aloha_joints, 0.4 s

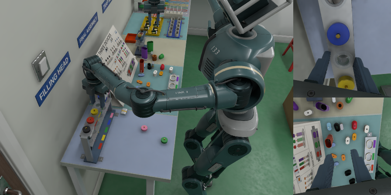R joints 133 72 -124 99 -77 96 104, 419 -420 317, 0 -1 -100, -99 -17 1, 32. L joints 85 18 -86 59 82 -91 -69, 592 132 190, 2 5 -100, -94 35 0, 42. Torso joints 452. Base. Camera 244 899 991, 12 -72 -69, -99 -16 0
[1.481, 0.311, -1.498, 1.033, 1.426, -1.585, -1.208, 0.38, 2.314, 1.260, -2.163, 1.724, -1.348, 1.669, 1.811, 0.29, 0.452, 0.000, 0.000, 0.000]

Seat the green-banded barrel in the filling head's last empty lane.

[1.495, 0.346, -1.491, 1.117, 1.430, -1.615, -1.162, 0.18, 2.317, 1.262, -2.162, 1.727, -1.348, 1.671, 1.812, 0.29, 0.452, 0.000, 0.000, 0.000]
